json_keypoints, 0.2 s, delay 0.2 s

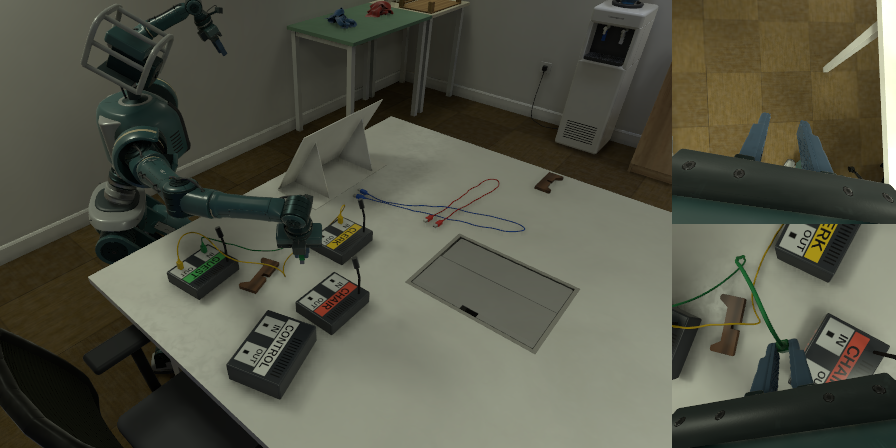R 434 -595 149, 9 39 -92, 97 -24 0, 14. L 328 533 346, 39 13 -91, 34 -94 0, 35. Base. Camera 276 -1582 983, 20 78 -60, 97 -25 0
{"right": {"points": [423.5, -641.4, 259.0, 418.0, -591.0, 148.9, 451.0, -599.0, 148.8]}, "left": {"points": [280.7, 517.0, 455.5, 336.9, 507.3, 346.4, 318.5, 559.0, 346.2]}, "base": [0.0, 0.0, 0.000]}

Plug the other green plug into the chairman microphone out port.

{"right": {"points": [389.9, -691.4, 239.7, 423.3, -632.9, 139.5, 444.1, -651.4, 139.4]}, "left": {"points": [280.6, 516.9, 455.6, 336.8, 507.3, 346.5, 318.4, 559.0, 346.3]}}
